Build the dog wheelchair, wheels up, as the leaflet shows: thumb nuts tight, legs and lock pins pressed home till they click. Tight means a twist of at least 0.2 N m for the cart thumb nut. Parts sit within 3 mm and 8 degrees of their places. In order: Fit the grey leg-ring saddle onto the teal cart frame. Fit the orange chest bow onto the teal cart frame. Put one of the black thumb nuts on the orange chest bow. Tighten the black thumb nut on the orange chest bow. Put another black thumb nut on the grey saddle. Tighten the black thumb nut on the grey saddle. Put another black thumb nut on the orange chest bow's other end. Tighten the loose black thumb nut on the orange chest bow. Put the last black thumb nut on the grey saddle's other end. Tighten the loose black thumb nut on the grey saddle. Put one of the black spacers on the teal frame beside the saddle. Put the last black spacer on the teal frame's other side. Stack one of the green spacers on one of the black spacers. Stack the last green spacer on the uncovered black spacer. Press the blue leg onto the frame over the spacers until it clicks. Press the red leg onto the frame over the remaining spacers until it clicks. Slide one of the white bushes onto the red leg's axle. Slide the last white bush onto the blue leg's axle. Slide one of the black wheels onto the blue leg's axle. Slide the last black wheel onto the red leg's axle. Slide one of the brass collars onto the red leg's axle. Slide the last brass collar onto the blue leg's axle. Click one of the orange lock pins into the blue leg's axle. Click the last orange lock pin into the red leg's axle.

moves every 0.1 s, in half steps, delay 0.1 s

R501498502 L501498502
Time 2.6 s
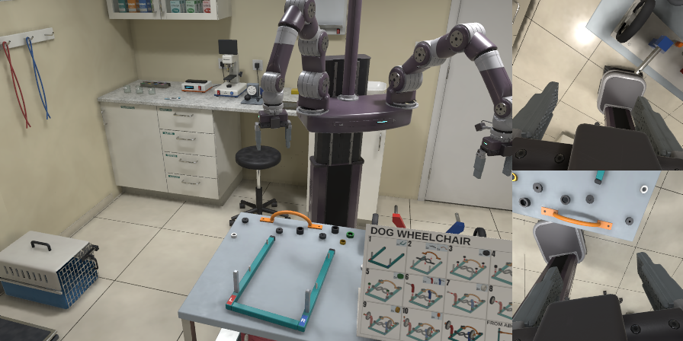C526 R509642588500600501401500486094e534530624 L689657555500600499401500486094e669553603

B500500498
B500500491
B500500482
B501500474
B501499466
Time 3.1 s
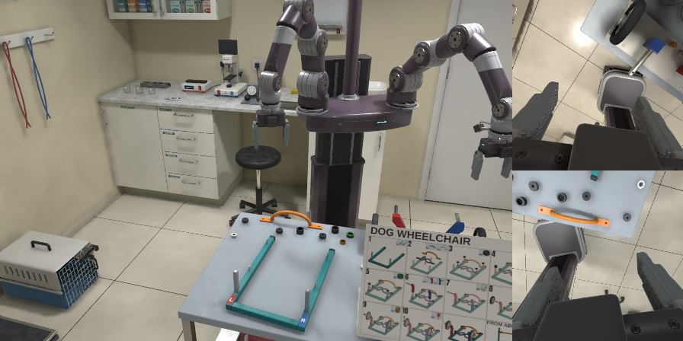C526 R507642591500600501401500490094e532530626 L685657551500600499401500489094e667553601

B501499458
B501499450
B501499444
B502499438
B502499433
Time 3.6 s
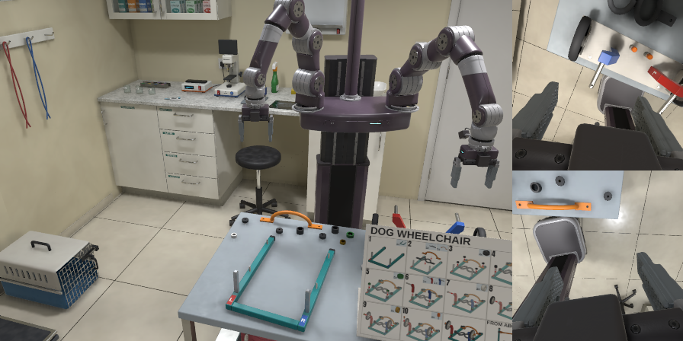C526 R493642608501600501400500508094e525530636 L661657536500600499400500508094e654553589

B501499428
B501499424
B502499422
B502499421
B502499420
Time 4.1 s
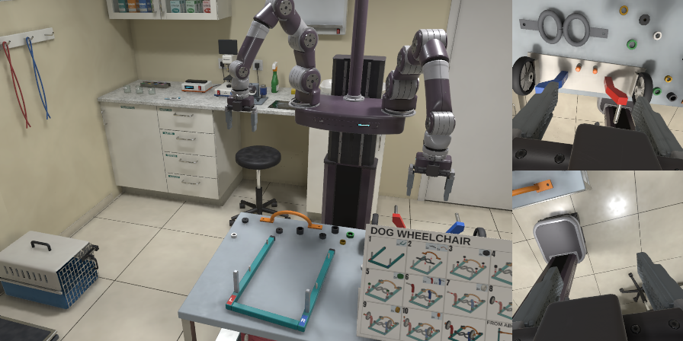C526 R478642643501600501408501539094e517530661 L615657521500600499408500539094e622553573

B502499419
B502499421
B502499423
B502499426
B501499431
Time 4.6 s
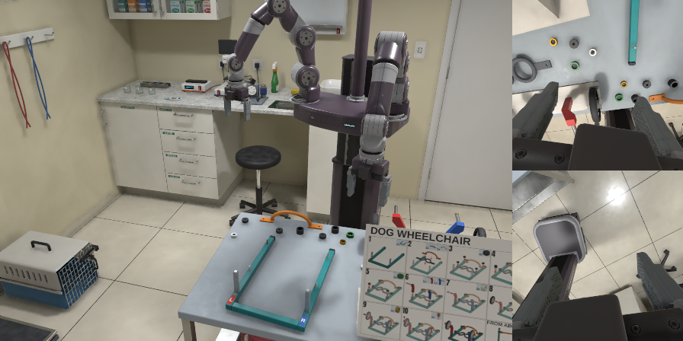C526 R474642674501600500422501563094e517530679 L573657520500600499422500562094e597553568

B501499435
B501499441
B501499448
B501499455
B501500463
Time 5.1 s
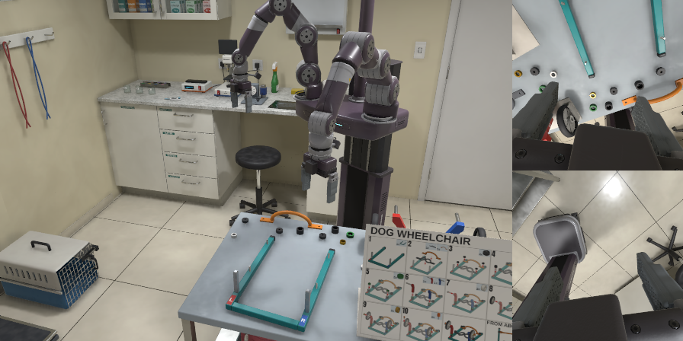C526 R479642703501600500440501580094e522530699 L537657530500600499439500580094e569553571

B501500471
B501500479
B500500488
B500500494
B503500488
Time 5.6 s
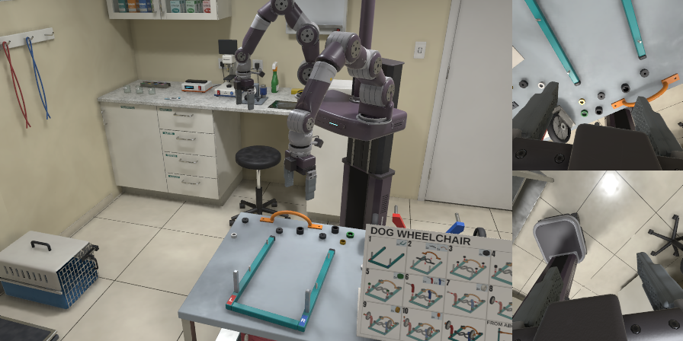C526 R481642711501600500445500584094e524530704 L527657534500600499445500584094e562553572

B507501473
B510502458
B513503446
B515503438
B515503435
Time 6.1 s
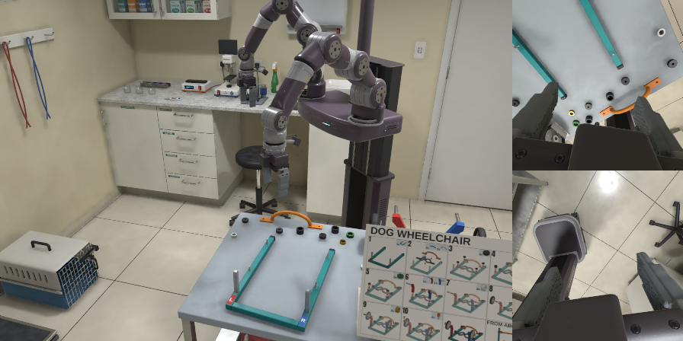C526 R485642723501600500458500591094e526530709 L505657541499600500458500591094e548554574

B515502436
B514502443
B511502454
B507502469
B503501485
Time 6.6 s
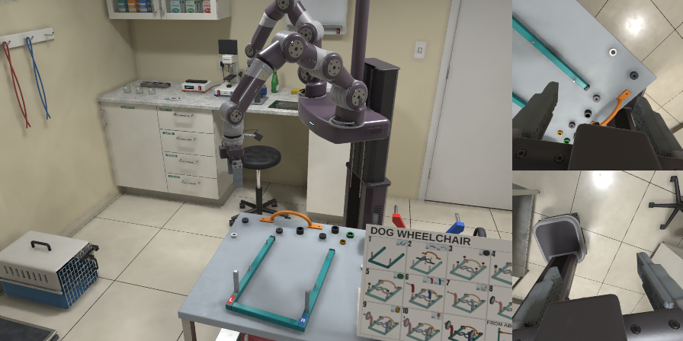C526 R493642739501600500478501598094e531530718 L474657558500600500478500598094e522553581

hold
hold
hold
hold
hold
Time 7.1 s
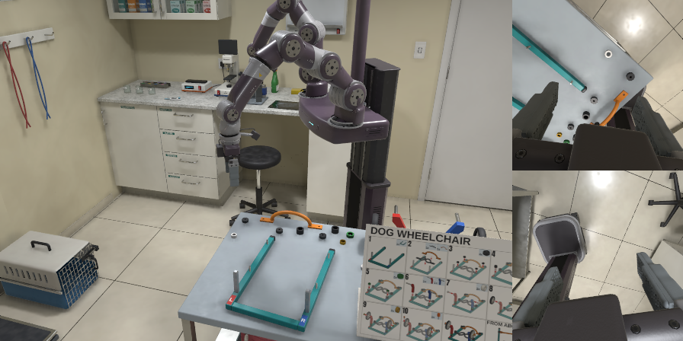C526 R494642740501600500479500598094e532530718 L473657559499600500479500598094e520553582

hold
hold
R504498501 L504498501
hold
L504498499
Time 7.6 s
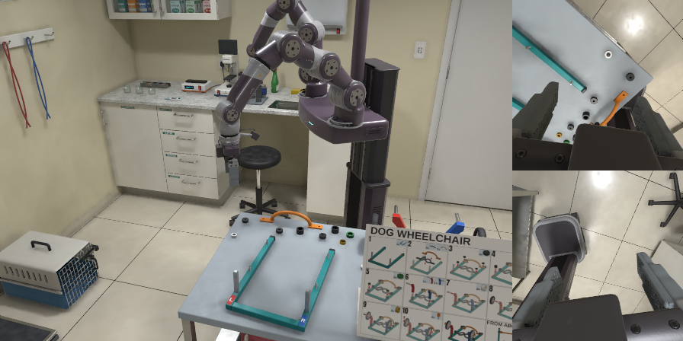C526 R494642740501600500479500598094e532530718 L473657559499600500479500598094e520553582

L515492487498492501500
L533484471499482502500
L557476454497466503500
L575468438493450504500
L583464429493438506500
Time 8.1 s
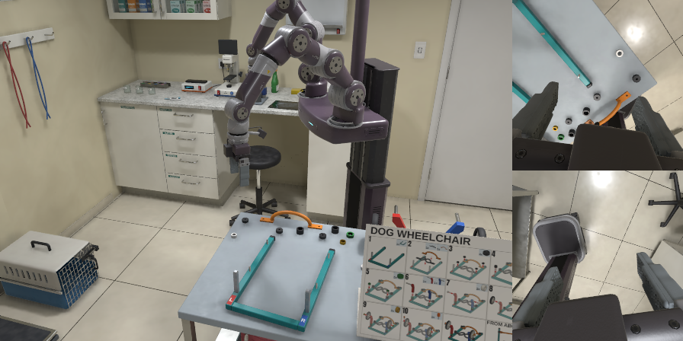C526 R494642740501600500479501598094e532530718 L482653551498600497460502592094e525549580

L583464427493430506500
L579466430492426507500
L574468434492426507500
L571470439492426507500
L570470441490424509500
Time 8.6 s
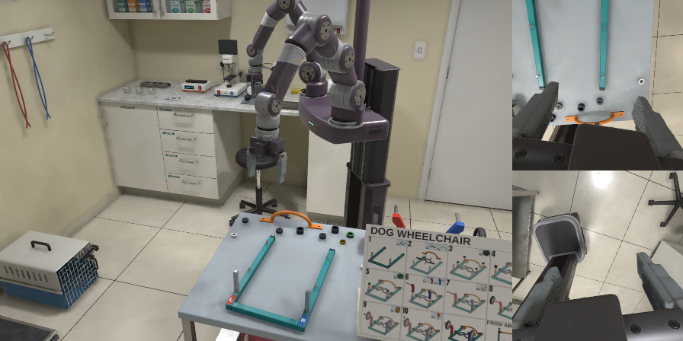C526 R494642740501600500479500598094e531530719 L503644532495599488411501546094e540540575

L568470442491426511500
L568472442491426511500
L566472442491426511500
L564472443489426512500
L563472446489426514500
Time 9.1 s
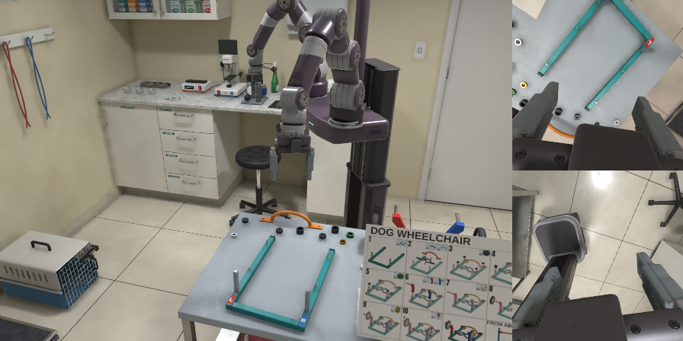C526 R494642740501600500479500598094e531530719 L523636514496597475405489470094e553535573

L563472446489426514500
L564470443488426514500
L565472445488426514500
L567472444486428517500
L568470442486428517500
